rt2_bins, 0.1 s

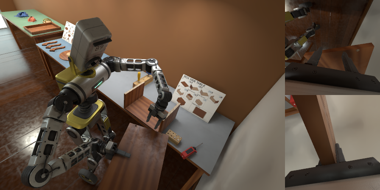R 420 -212 996, 100 8 0, 0 0 100, 18. L 469 24 1036, -15 -31 -94, 91 -42 0, 60. Base. Camera 563 -556 1780, -22 71 -66, 92 37 9

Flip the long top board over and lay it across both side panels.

0 128 128 128 128 128 128 255 128 128 128 128 128 129 115 128 128 141
